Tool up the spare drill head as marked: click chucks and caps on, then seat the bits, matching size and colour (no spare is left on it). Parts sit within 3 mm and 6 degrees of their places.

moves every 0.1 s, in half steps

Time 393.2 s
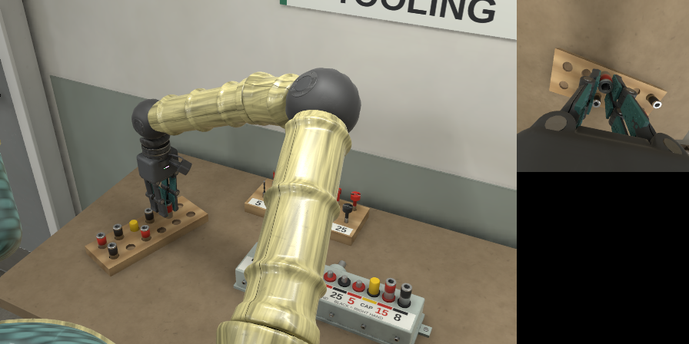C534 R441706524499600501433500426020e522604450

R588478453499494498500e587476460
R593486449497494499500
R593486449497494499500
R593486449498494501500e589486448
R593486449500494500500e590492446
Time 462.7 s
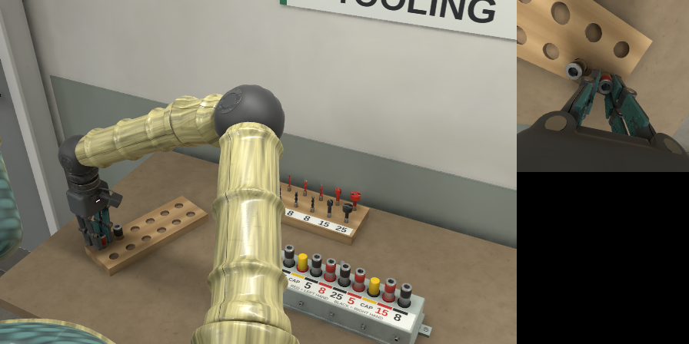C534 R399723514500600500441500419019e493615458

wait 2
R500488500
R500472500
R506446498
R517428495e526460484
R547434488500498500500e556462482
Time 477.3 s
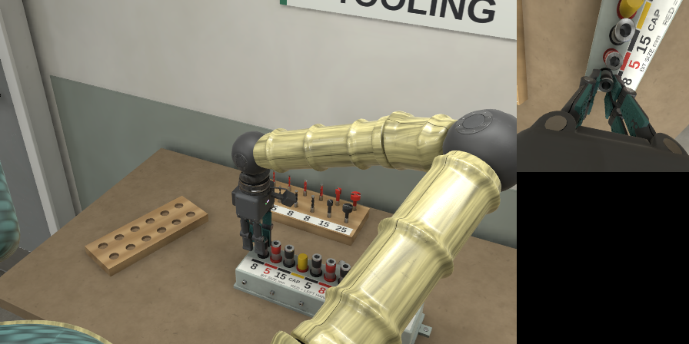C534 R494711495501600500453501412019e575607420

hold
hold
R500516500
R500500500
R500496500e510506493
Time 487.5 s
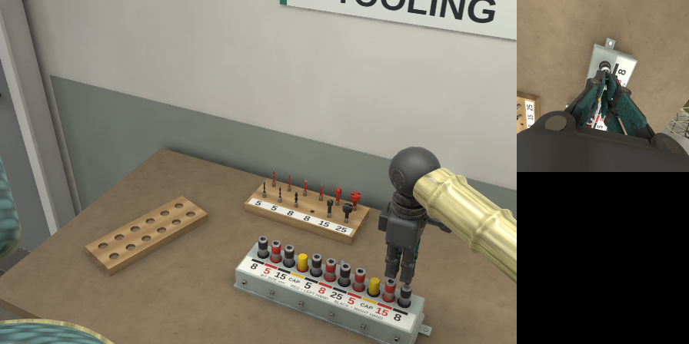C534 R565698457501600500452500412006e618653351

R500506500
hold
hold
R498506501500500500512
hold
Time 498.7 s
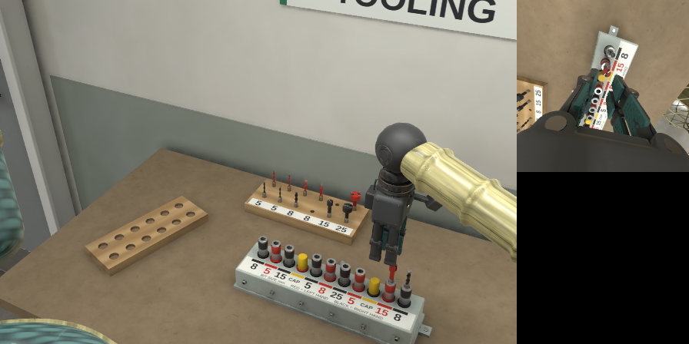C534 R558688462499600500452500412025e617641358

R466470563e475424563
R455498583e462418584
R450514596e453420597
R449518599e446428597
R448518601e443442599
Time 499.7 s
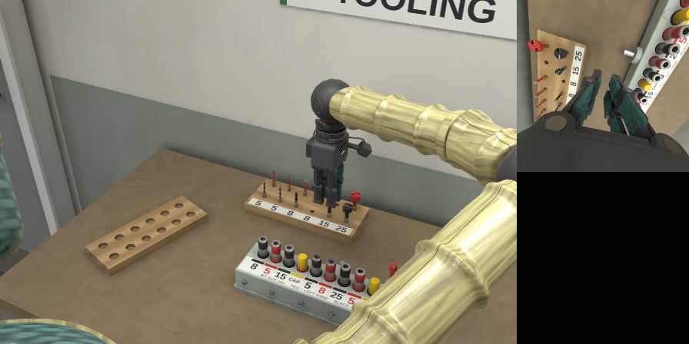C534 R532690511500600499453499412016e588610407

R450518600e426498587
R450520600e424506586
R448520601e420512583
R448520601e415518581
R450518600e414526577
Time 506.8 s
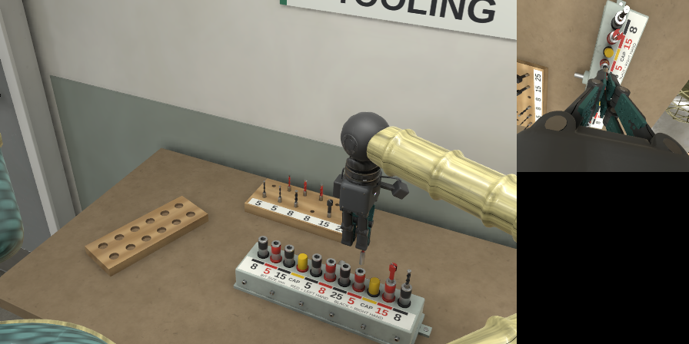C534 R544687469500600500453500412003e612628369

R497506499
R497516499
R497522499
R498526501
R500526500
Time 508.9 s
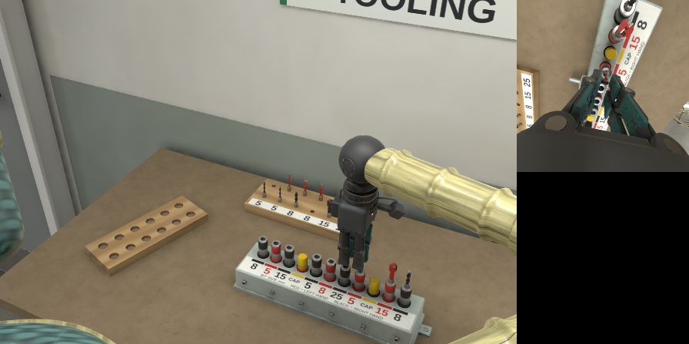C534 R544699469500600500453500412016e612630370

R499492498
R497482499
R498464501
R498444501
R498438512500500500519e494482507
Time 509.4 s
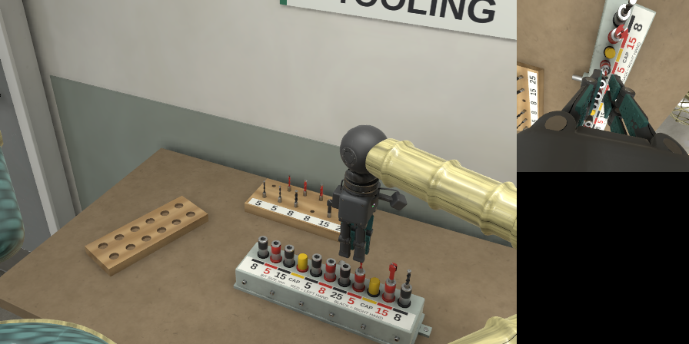C534 R544692469500600500453500412016e612628370

R499446527e487472521
R500472550e479464537
R501502574e470462557
R502522589
R501530598
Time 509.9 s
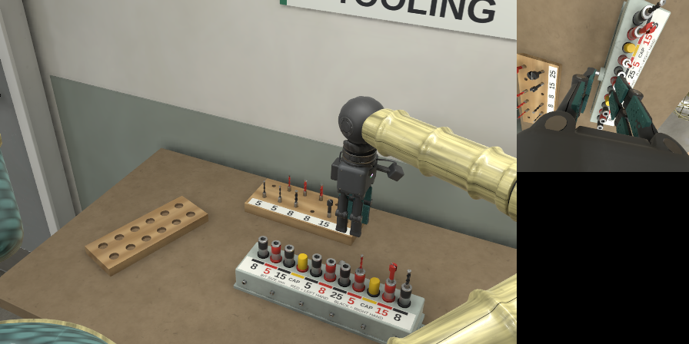C534 R544687484499600499453499412035e605619381

R501532598
R501532598e456486578
R502532600
R502534600
R501532598
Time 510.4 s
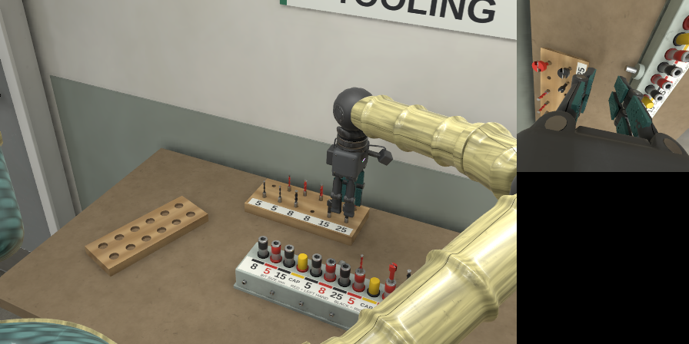C534 R545695511499600499453499412035e592614403

R501530598e447510578
R502534589e451520572
R501542572e458522560
R501540548e474522540
R501530522
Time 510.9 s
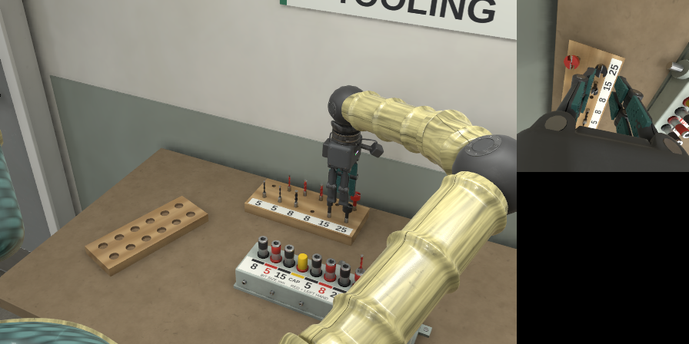C534 R545705532499600499453499412035e580618420

R502520504
R501510497
R499504498
hold
R498500501
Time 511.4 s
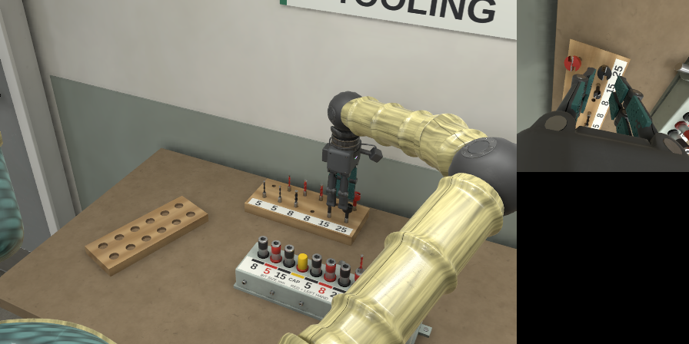C534 R545708532500600500453500412035e580619421

hold
R499500498
hold
hold
R498504501
R499512503
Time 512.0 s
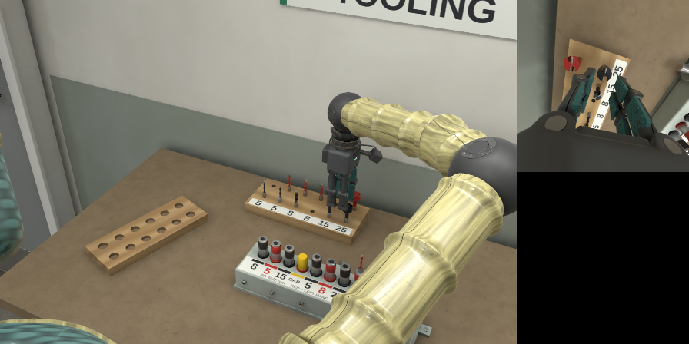C534 R545709532500600500453500412035e580619421

R501522502
R501530502
R500526500
R497516499
R497508499
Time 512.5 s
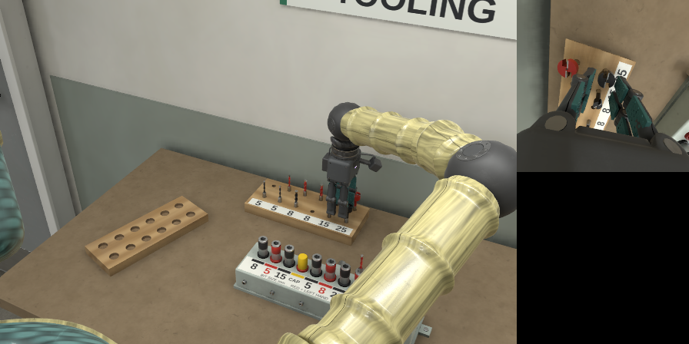C534 R545715533500600500453500412035e579621423

R497506499
hold
hold
R500498500500500500465
hold
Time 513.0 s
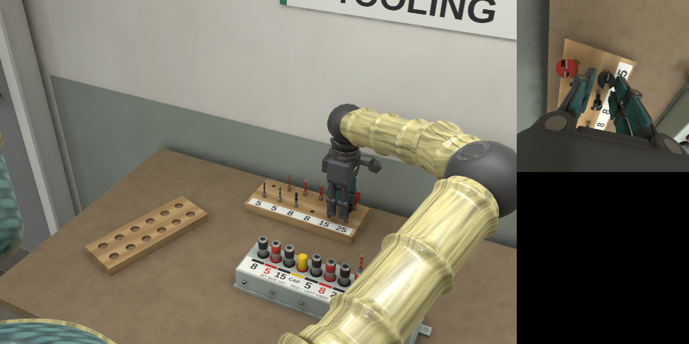C534 R545716533500600500453500412025e579622423

hold
hold
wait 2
R497488499
R499472498
R498446496e504482489
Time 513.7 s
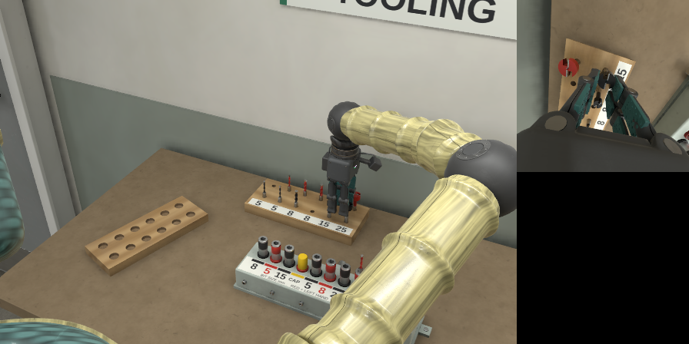C534 R545714533500600500453500412023e579621422

R498424490e508476483
R493420468e520470465
R489428439e534470448
R486444412e546476434
R485458400e551484426
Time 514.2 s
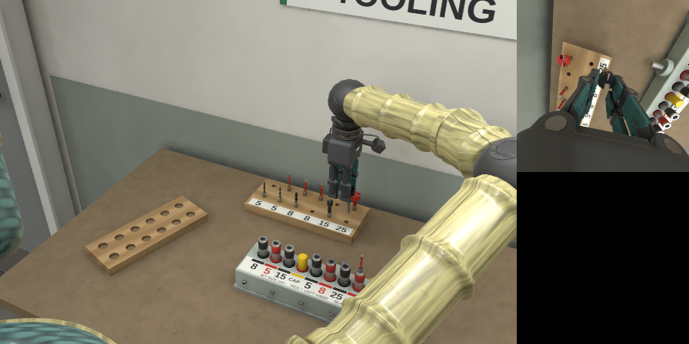C534 R544695521500600501453501412023e587613410

R483468396e552494423
R482468394e550500424
R482468392e548506425
R483466392e544512426
R482468394e542518427
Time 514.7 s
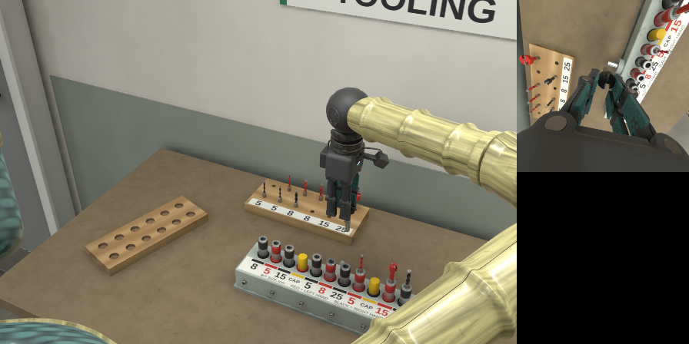C534 R539687493500600501453501412023e600614389

R482470399e538524433
R487484414
R488498433
R492514462
R495522485
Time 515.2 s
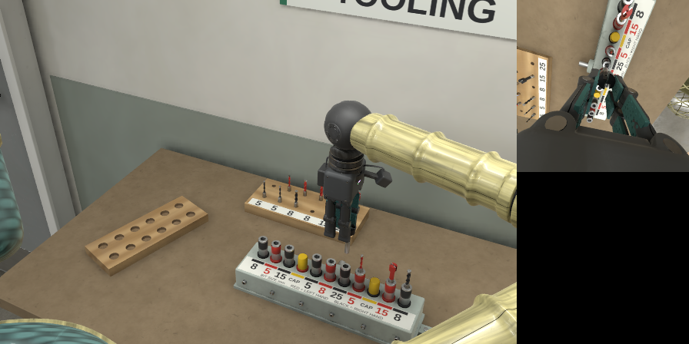C534 R536684473500600501453500412023e608620376

R498518494
R499508498
hold
hold
R498500501
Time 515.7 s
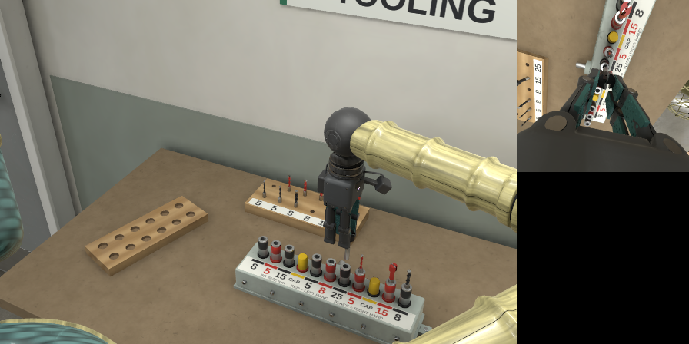C534 R537687473500600500453500412023e608621376

hold
hold
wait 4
R497506499
R497514499
R497522499
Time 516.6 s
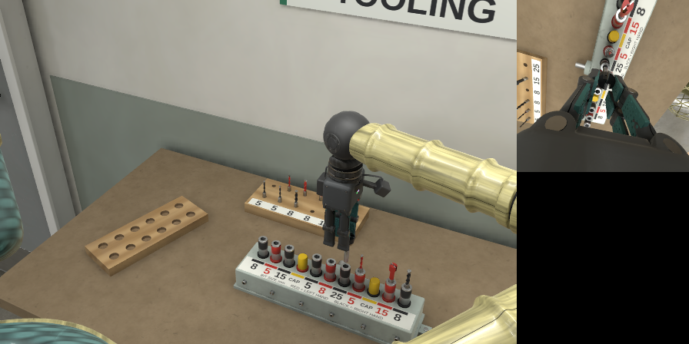C534 R536689473499600500453500412023e608621376

R499526498
R499526498
R498526501
R498528501
R497534499
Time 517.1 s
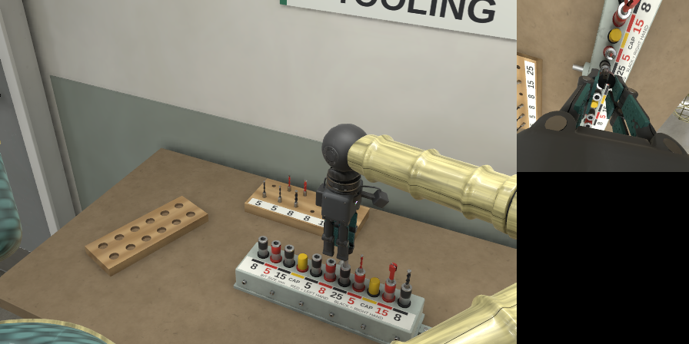C534 R536695473500600500453500412023e608622377

R499532498
R500526500e504518500
Re503514501
hold
R500510500
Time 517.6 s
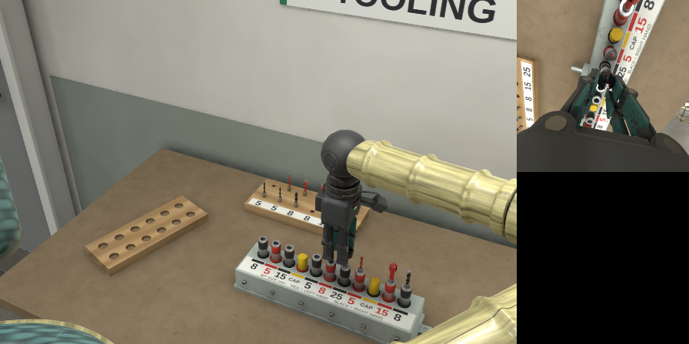C534 R536698473501600500453500412023e608623378

R500504500
hold
hold
R497504499500500500512
hold
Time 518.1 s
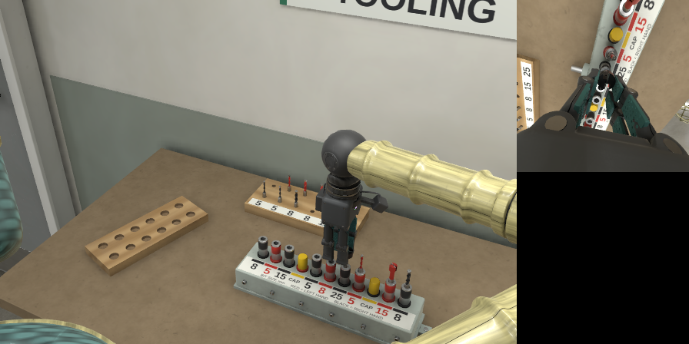C534 R536698473500600500453500412028e608624378

hold
hold
R499492498
R498482501
R498462501
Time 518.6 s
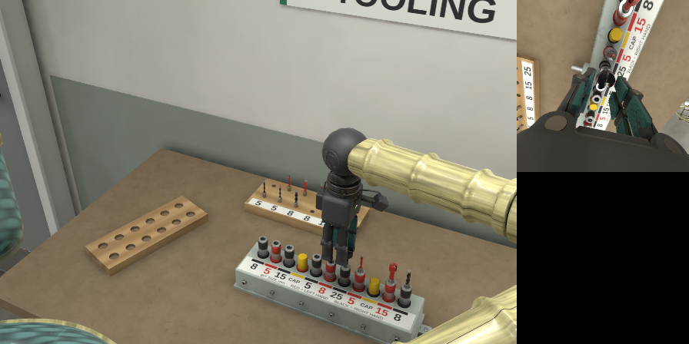C534 R536697473500600500453500412035e608623377

R498440501
R497434514500496500483
R497446534500490500500
R496474561500484500500e472468545
R494504586500478500500e463470564
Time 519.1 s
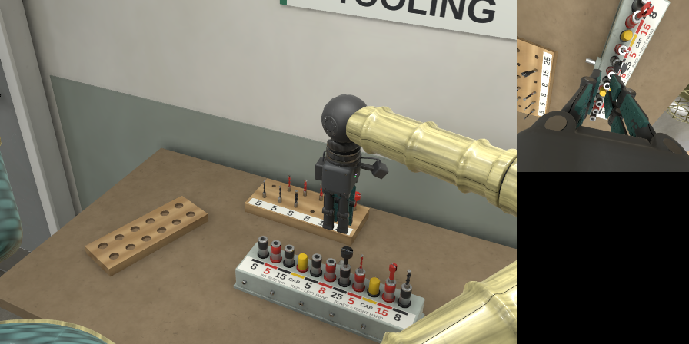C534 R536684482499600500461500408018e605616381

R493522599500474500500e454474579
R492526602500472500500e451480582
R492526602502470499500e450488581
R493528604502470499500e447494580
R494528605502470499500e446502580
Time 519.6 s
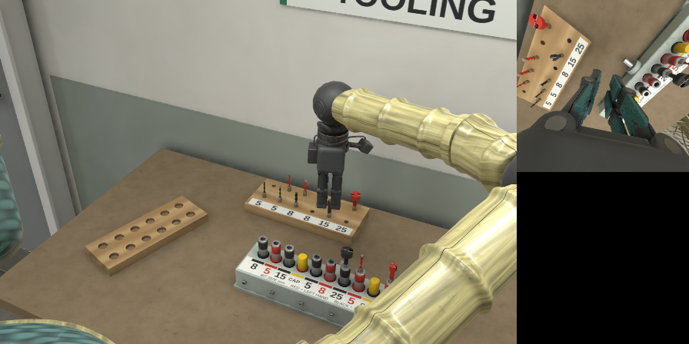C534 R534691509500600499486499401018e591612403

R492528606502472499500e443506579
R494528605502472499500e440512578
R494528605503470501500e440520577
R493528604503470501500e437526575
R493528604504472498500e432530575
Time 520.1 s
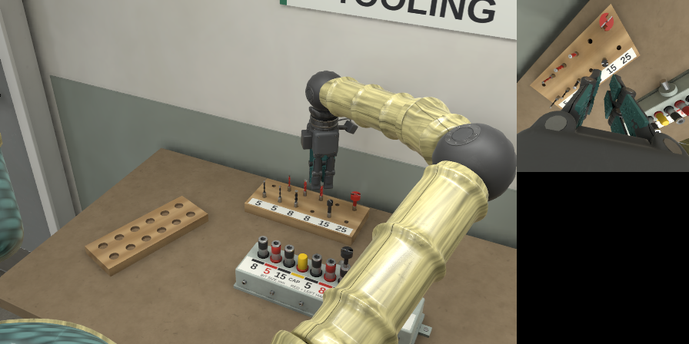C534 R532698538499600499513499401018e574616425

R493532595504474498500e434534570
R495536579502478499500e442538558
R497538554502486499500e459536542
R498534525502494499500
R501522506
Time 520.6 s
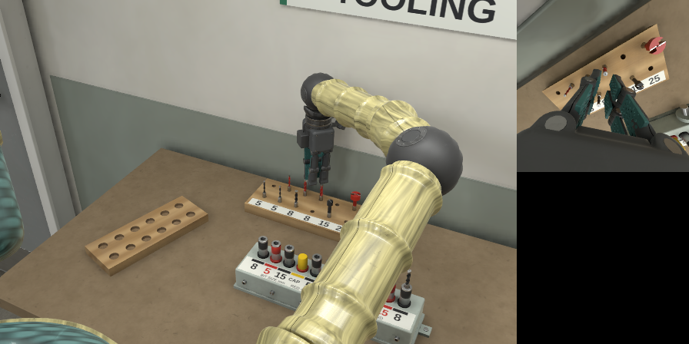C534 R532707553500600499527499404018e561624439

R500510500
R498502501502498499500
R497502499
hold
hold
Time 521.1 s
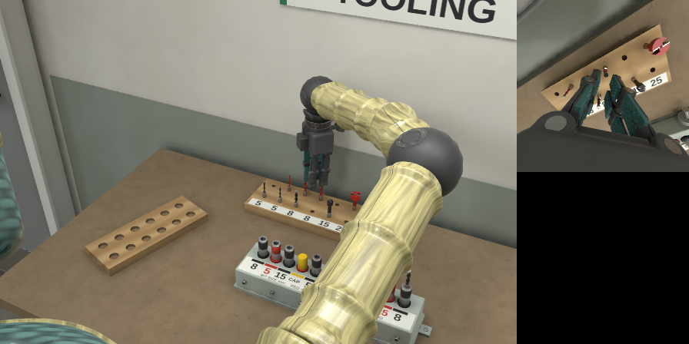C534 R532708553500600500528500404018e561625439

hold
R498498501
hold
R499502498
R498508496
R497518497
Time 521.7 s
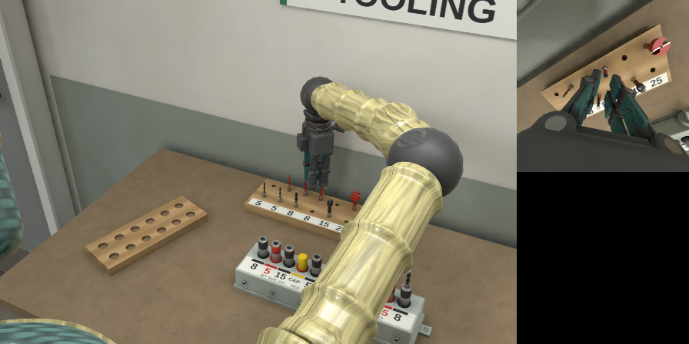C534 R532709552500600500528500404018e561625439

R497528499
R499530498
R499522498
R499512498
R498508501
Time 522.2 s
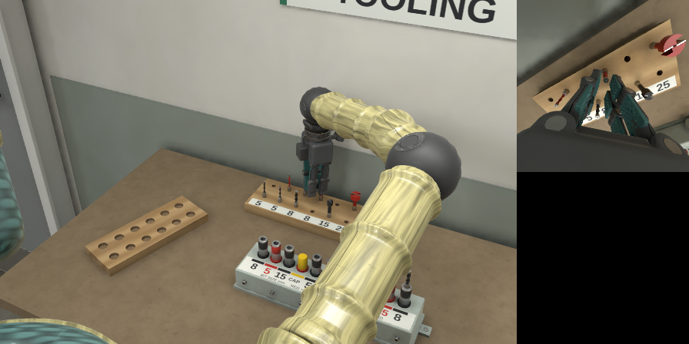C534 R531715552500600500527500404018e561627440

hold
hold
R499498498500500500482
hold
hold
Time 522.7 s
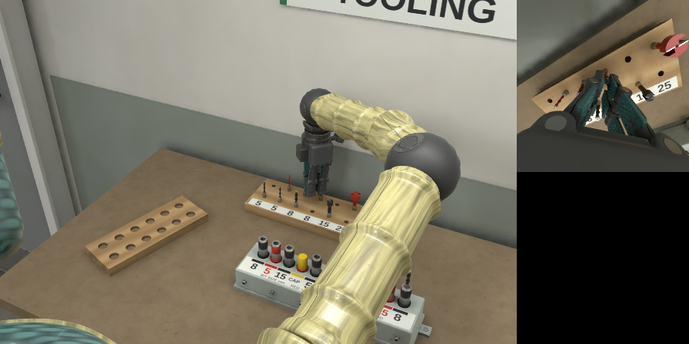C534 R531716552500600500527500404008e561628440

hold
hold
hold
R500488500
R500474500
R497452499e504486494
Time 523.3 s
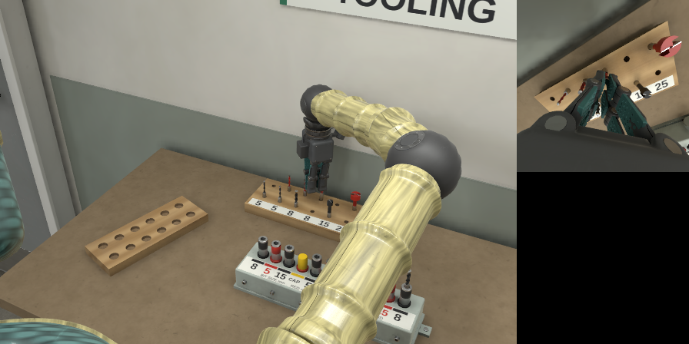C534 R532713552500600500527500404006e561627439

R497432497500502500500
R499418483500506500500
R498418466500510500500
R498438435500518500500e546456450
R497460412500524500500e563466435
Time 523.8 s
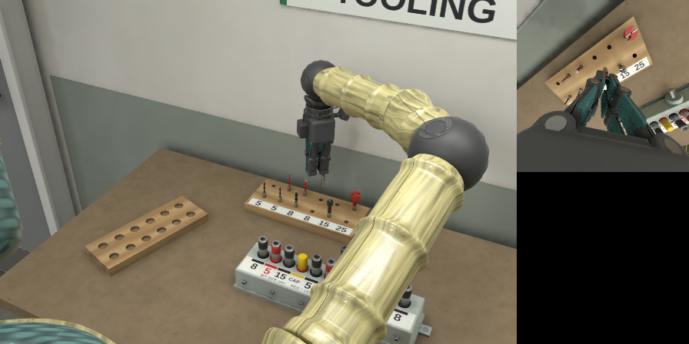C534 R531694542500600501517501401006e567616432

R497474399498528501500e566470430
R497478397498530501500e561474430
R494478396498530501500e558480429
R496478395498530501500e556484428
R498478396498530501500e554490429
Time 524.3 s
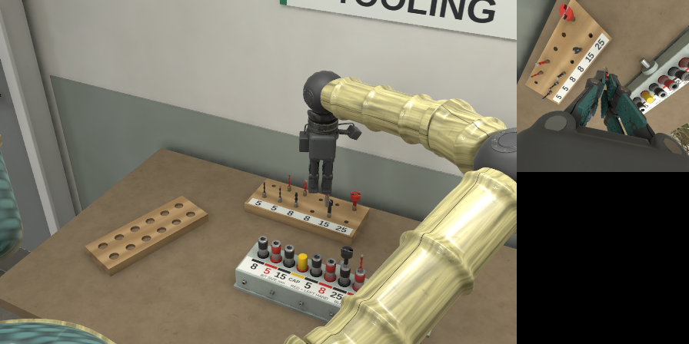C534 R530688515500600501490501401006e584610411

R497480397498530501500e551494427
R494480396497530499500e548500429
R494480396497530499500
R497478397498530501500
R497482403498528501500
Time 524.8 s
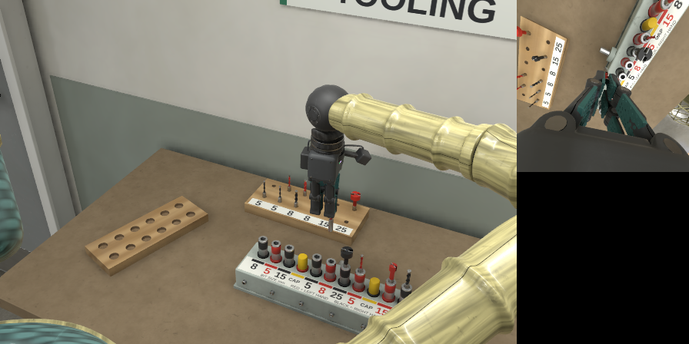C534 R530683488500600501463501407006e598610391

R497494418496524500500e534520448
R495508439496518500500
R496518467498510501500
R498522486
R500516496
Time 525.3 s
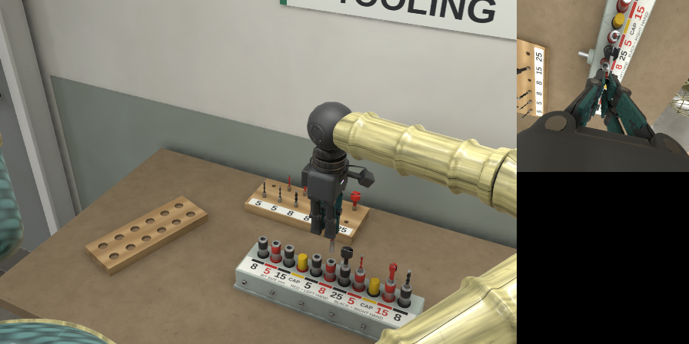C534 R529686476499600500453500412006e604615382

R499508498
hold
hold
R498500501
hold
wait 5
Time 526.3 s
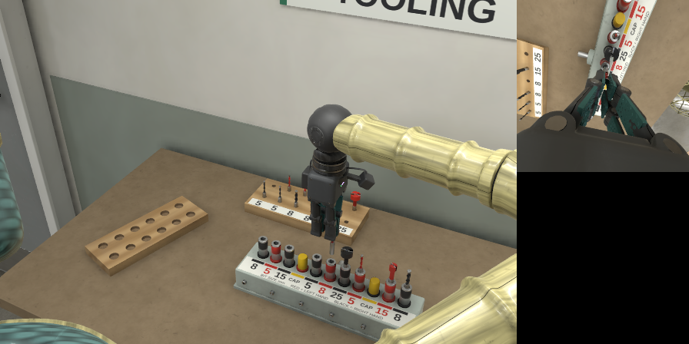C534 R529687476499600500453500412006e604615382

R499506498
R499514498
R497522499
R497526499
R497526499
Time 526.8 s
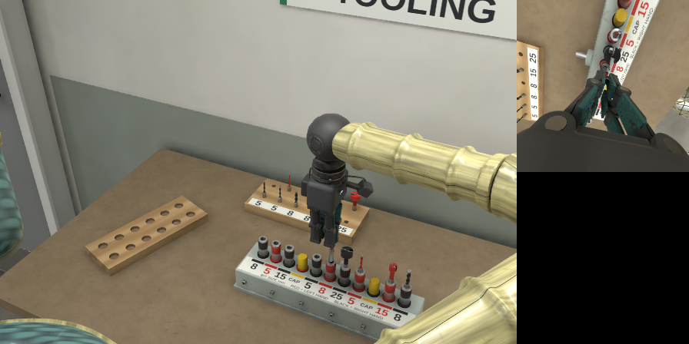C534 R529692476500600500453500412006e604616383

R500526500
R500528500
R500532500500502500500
R500532500e502514506
R500526500e503514503
